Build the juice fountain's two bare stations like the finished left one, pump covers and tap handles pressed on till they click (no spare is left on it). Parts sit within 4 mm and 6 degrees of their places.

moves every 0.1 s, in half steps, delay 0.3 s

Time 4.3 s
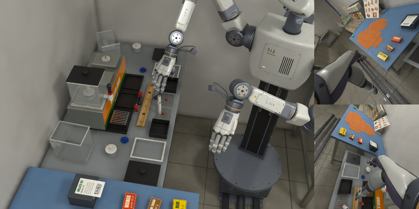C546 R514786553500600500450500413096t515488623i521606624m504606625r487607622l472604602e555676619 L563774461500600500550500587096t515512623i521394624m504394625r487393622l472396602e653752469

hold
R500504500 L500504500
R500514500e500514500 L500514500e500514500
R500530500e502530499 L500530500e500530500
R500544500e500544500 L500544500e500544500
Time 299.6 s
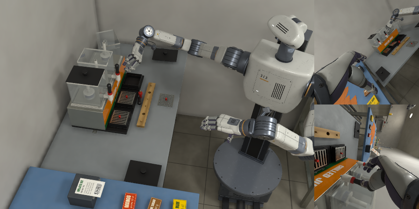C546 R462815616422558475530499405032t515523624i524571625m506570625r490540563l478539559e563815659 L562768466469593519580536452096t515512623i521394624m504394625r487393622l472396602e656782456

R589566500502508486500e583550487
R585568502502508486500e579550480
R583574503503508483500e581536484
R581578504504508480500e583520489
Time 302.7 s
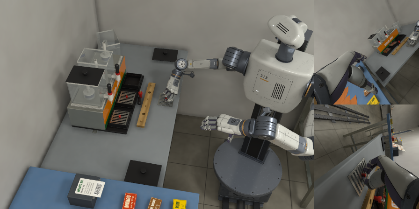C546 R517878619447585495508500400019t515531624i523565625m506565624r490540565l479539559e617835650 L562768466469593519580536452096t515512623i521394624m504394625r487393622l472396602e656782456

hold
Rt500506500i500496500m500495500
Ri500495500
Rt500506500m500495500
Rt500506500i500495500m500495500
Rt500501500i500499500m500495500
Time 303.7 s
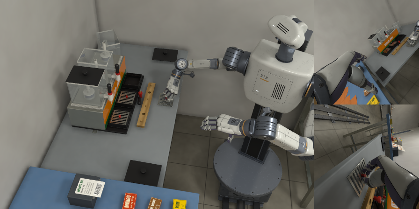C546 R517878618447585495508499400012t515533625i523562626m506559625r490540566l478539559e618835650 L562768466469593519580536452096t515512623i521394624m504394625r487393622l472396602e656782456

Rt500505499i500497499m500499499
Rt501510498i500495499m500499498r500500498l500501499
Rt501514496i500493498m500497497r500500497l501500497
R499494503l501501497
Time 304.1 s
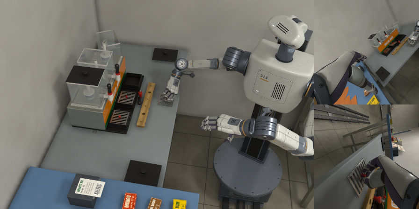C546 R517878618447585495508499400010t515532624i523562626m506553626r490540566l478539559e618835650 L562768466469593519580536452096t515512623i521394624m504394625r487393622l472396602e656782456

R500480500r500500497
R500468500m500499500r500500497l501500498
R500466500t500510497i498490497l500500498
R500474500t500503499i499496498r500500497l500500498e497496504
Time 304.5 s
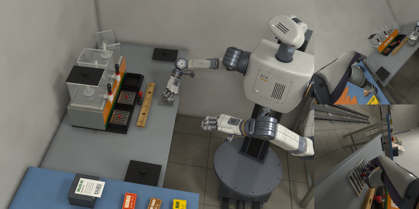C546 R517877619447585495508499400006t516535624i524563626m506551623r490540563l479540557e618835650 L562768466469593519580536452096t515512623i521394624m504394625r487393622l472396602e656782456

Rt500502500i499500500l500500498
Rt499497503i501500502m500499502r500500506l500499505
Rt499498502i501500502
R502500499t499500501i501498501m500499501
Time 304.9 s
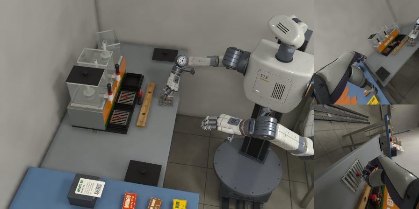C546 R517871619447585495508500400000t516543622i523555623m507551624r490540560l479540554e617834652 L562768466469593519580536452096t515512623i521394624m504394625r487393622l472396602e656782456

R502496499t499494500i500505500m500509500
R500484500t500487500i500511500m500516500
R498474501499502498500
R498476501498504496500t500491500
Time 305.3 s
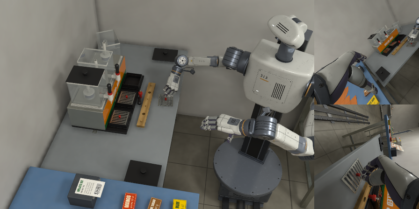C546 R517871619447585495508500400000t516541624i524555625m507551626r490540566l479539559e617834652 L562768466469593519580536452096t515512623i521394624m504394625r487393622l472396602e656782456

R499486498499510494500
R499494498498516492500
R497498499497524488500
R497500499495528485500
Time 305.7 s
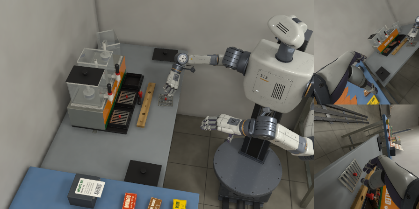C546 R517867619448586496506499400023t515528624i524566625m507566626r490540566l479539560e617832653 L562768466469593519580536452096t515512623i521394624m504394625r487393622l472396602e657782456

R496500497496532482500
R496498497497532484500
R495498498497532484500
R495498498496532482500
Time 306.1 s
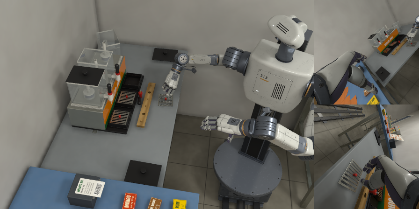C546 R517867619456590502490497401024t515527624i524566626m507567626r490540566l479539560e617832653 L562768466469593519580536452096t515512623i521394624m504394625r487393622l472396602e657782456

R495498498496532482500
R496498500495532485500
R497500499495532485500
R497500499496526486500
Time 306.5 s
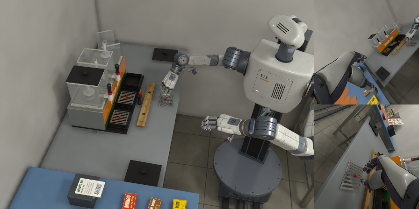C546 R517867618469595508468497405024t515527624i524566626m507567626r490540566l479539560e615833653 L562768466469593519580536452096t515512623i521394624m504394625r487393622l472396602e657782456

R497498499498520487500
R498498501499512494500
hold
R500500500500502500500
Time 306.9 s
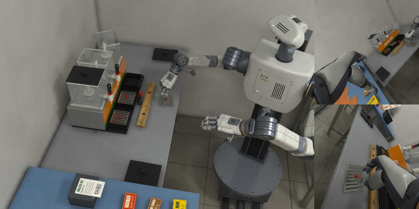C546 R516867618480597510449499414024t515527624i524566626m507567626r490540566l479539560e614835652 L562768466469593519580536452096t515512623i521394624m504394625r487393622l472396602e657782456

hold
hold
hold
hold
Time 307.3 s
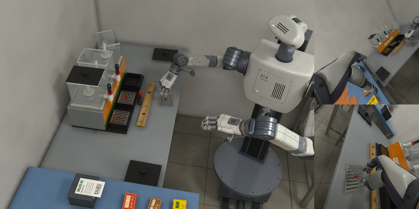C546 R516867618483598511446500416024t515527624i524566626m507567626r490540566l479539560e613835652 L562768466469593519580536452096t515512623i521394624m504394625r487393622l472396602e656782456

R500522500
R500542500
R502556499
R501552502
R501536502
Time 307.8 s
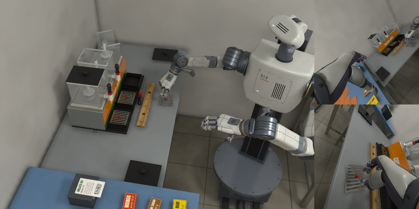C546 R516869618483598511446500416024t515527624i524566626m507567626r490540566l479539560e613835652 L562768466469593519580536452096t515512623i521394624m504394625r487393622l472396602e657782456

R500516500
hold
R500504500
hold
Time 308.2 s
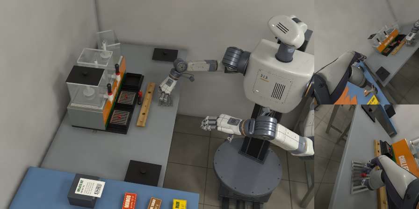C546 R516878619483598511446500416024t515527624i524566626m507567626r490540566l479539560e615838648 L562768466469593519580536452096t515512623i521394624m504394625r487393622l472396602e656782456

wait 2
Rt500505500i500496500m500494499
hold
Rt500505500i500495500m500494500
Rt500504500i500495500m500495500
Rt500504500i499500500m500496500
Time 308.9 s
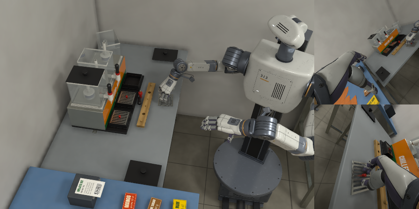C546 R516878618482598511446499416023t515528624i524565625m507566626r490540566l479539560e615838648 L562768466469593519580536452096t515512623i521394624m504394625r487393622l472396602e657782456

Rt500499500i500501500m500495500
Rm500495500
R500500500t500501500i500499500m499500500
Rt500506499i500497499m500499499r500500499
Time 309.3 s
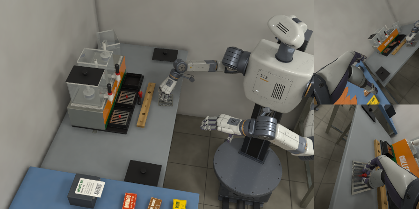C546 R516878618483598511446500416012t515533625i524562626m507558625r490540566l479539560e615838648 L562768466469593519580536452096t515512623i521394624m504394625r487393622l472396602e657782456

Rt501511498i499495499m500498498r500500497l500500498
Rt501511497i499494498m500496498l501500497
Rt501507498i499496499m500497499r500500497
R500492500t501507498i500496499r500500497l501501497
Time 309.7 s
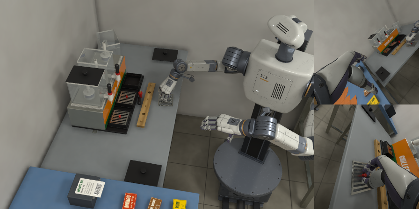C546 R516878618483598511446500416011t515533625i524562626m506556625r490540566l479539560e615838648 L562768466469593519580536452096t515512623i521394624m504394625r487393622l472396602e656782456

R500478500m500497499r500500497
R500466500t500507498i500497499m499496498r500500497l500500498
R500464500t500503499i499496499m500498499r500500497l500500498
R500474500t500501500i500499500l500500498
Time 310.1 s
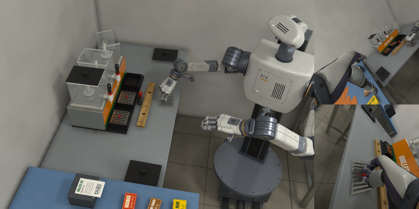C546 R516878619483598511446500416005t515537624i523559625m507555625r490540562l479539556e615838648 L562768466469593519580536452096t515512623i521394624m504394625r487393622l472396602e657782456

Rt500501499i500499500r499501498l500501498
Rt499499502i501499501m500498502r499500507l500500506
R500500500
Ri500498501l500499506
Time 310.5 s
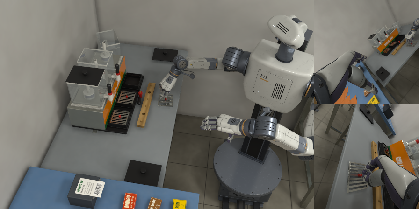C546 R516871619482598511446500416000t516542623i523556624m506552624r491540559l479540554e614837650 L562768466469593519580536452096t515512623i521394624m504394625r487393622l472396602e657782456

R500496500t500503500i500496500
R500482500t500503500i500495500
R500480500t500505499i499499500m500498499
Rt500508498i499498499m500496498r500501498l501501498
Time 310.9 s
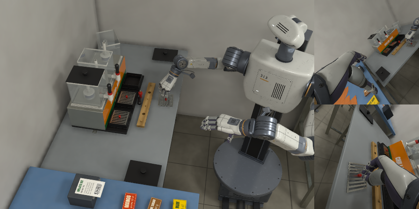C546 R517871618483598511446500416000t515540625i524555625m506551626r490540566l479539559e614837650 L562768466469593519580536452096t515512623i521394624m504394625r487393622l472396602e657782456

Rt500505498i499500499m500497498r500500497l501500497
R500500500i500499499l501500497
Rr500500498l500500498
R500500500499496498500t500501499i500501500m499500499
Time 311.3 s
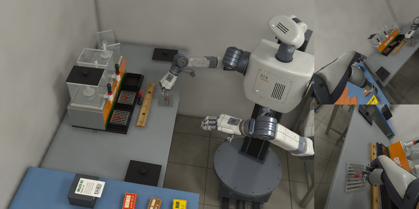C546 R517868619483598511446500416000t515543625i523553625m507551626r490540566l478539559e613836651 L562768466469593519580536452096t515512623i521394624m504394625r487393622l472396602e657782456

R498500501497492495500t500494500i500507500m500507500r500500501l500500501
R496498502495486489500t500486500i500512500m500514500r500500502l500500502
R496496502493482486500t500485500i500512500m500514500l501499502
R496494500492478484500r500500502l500500502
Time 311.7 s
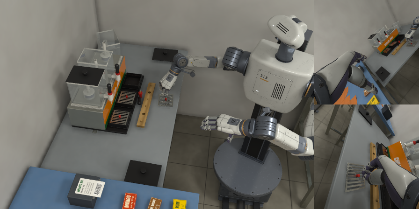C546 R517868618483598511446500416000t515543624i524553625m507551625r490540563l479539556e613836651 L562768466469593519580536452096t515512623i521394624m504394625r487393622l472396602e656782456

R496496500492478484500r500500502
R496496502492480484500l500500501
R496498502494484487500
R498498501496490491500
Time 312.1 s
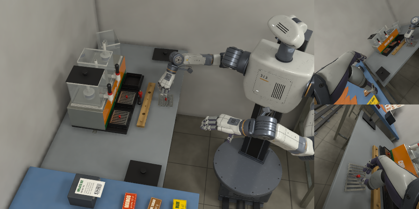C546 R516868618490599505456500410021t515529624i524565625m506565625r490540565l479539559e606833655 L562768466469593519580536452096t515512623i521394624m504394625r487393622l472396602e657782456

hold
R500500500499498498500
hold
hold
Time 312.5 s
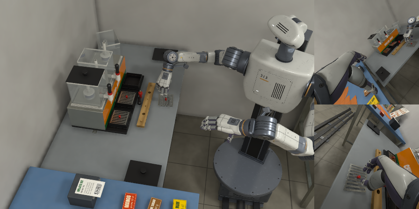C546 R516867618499600500467500406024t516527624i524566625m506566625r490540566l478539560e599830658 L562768466469593519580536452096t515512623i521394624m504394625r487393622l472396602e657782456

hold
hold
R500520500502500499500
R502540499
R502554499
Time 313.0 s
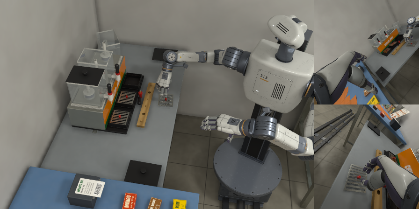C546 R516867618500600500468500405024t516527624i524566625m506566625r490540566l478539560e599830658 L562768466469593519580536452096t515512623i521394624m504394625r487393622l472396602e657782456

R501552502
R501536502
R500518500
hold
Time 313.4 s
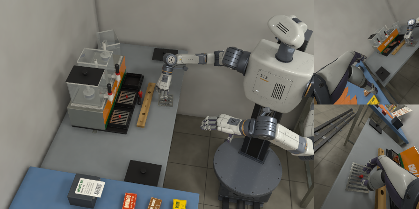C546 R516873618500600500468500405024t516527624i524566625m506566625r490540566l478539560e599832656 L562768466469593519580536452096t515512623i521394624m504394625r487393622l472396602e657782456

R500502500
Rt500502500m500499500
Rt500507499i500498500m500497499r500501498l501501498
Rt500511497i499496499m500495498r500500497
